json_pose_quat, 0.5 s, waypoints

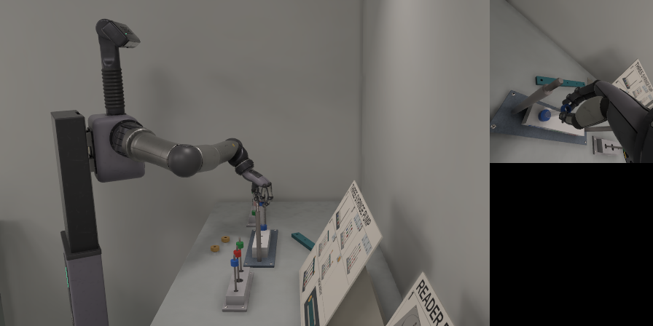R 440 -300 131, 0 1 -100, 60 -80 -1, 10, tips 11 27 104, 20 50 105, 4 50 104, -9 36 47. Base. Camera -221 -1710 604, 39 90 -21, 91 -40 -4
{"arm": {"position": [0.440, -0.300, 0.131], "rotation": [0.005, -0.948, -0.317, -0.002], "gripper": 0.010, "thumb": [0.011, 0.027, 0.104], "index": [0.020, 0.050, 0.105], "middle": [0.004, 0.050, 0.104], "ring": [-0.009, 0.036, 0.047]}, "base": [0.000, 0.000, 0.000]}

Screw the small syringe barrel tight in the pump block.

{"arm": {"rotation": [0.000, -0.988, -0.154, 0.002], "gripper": 0.018, "thumb": [0.011, 0.024, 0.104], "index": [0.020, 0.055, 0.106], "middle": [0.004, 0.054, 0.105], "ring": [-0.009, 0.035, 0.048]}}
